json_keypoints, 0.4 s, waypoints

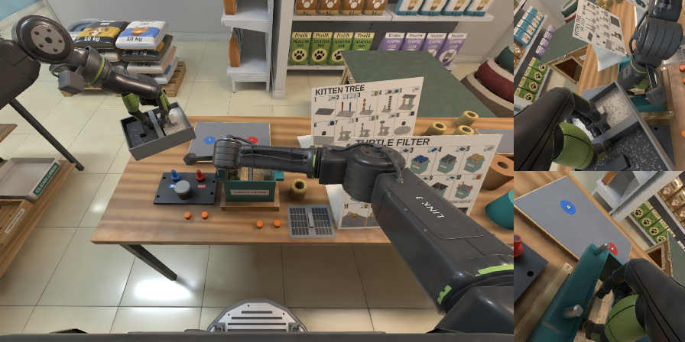R 534 62 110, -1 -10 -99, 100 0 -1, 19, tips 15 23 124, 15 69 125, 6 45 64, -10 43 56, -22 42 51. L 515 245 331, -1 0 -100, -50 87 1, 7, tips 15 -35 124, 24 -57 125, 7 -57 125, -10 -43 56, -22 -42 51. Base. Head 0 52. Camera 100 3 676, 61 0 -79, 0 -100 0
{"right": {"points": [535.7, 74.6, 229.6, 514.4, 62.3, 110.5, 553.9, 62.2, 110.0], "thumb": [15.2, 22.8, 124.5], "index": [15.2, 69.5, 125.3], "middle": [6.4, 44.9, 63.9], "ring": [-9.7, 42.8, 56.3], "little": [-21.7, 41.6, 51.2]}, "left": {"points": [515.8, 244.7, 451.2, 507.9, 256.8, 331.4, 521.3, 233.6, 331.1], "thumb": [15.3, -34.7, 124.5], "index": [23.6, -56.5, 125.1], "middle": [6.8, -56.6, 125.3], "ring": [-9.8, -42.7, 55.5], "little": [-22.1, -42.0, 50.9]}, "base": [0.0, 0.0, 0.000], "head": [0.000, 0.909]}

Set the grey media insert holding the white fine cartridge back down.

{"right": {"points": [535.7, 74.4, 209.9, 522.2, 62.1, 90.6, 546.3, 62.0, 90.4], "thumb": [15.5, 30.6, 123.2], "index": [16.1, 61.8, 123.8], "middle": [6.4, 45.0, 63.9], "ring": [-9.8, 43.0, 56.1], "little": [-21.4, 41.6, 51.2]}, "left": {"points": [515.8, 244.4, 451.9, 509.5, 253.8, 332.0, 519.5, 236.5, 331.8], "thumb": [16.3, -54.7, 117.5], "index": [22.6, -48.5, 122.1], "middle": [5.6, -47.1, 121.1], "ring": [-9.9, -42.9, 55.2], "little": [-21.7, -42.0, 51.0]}}
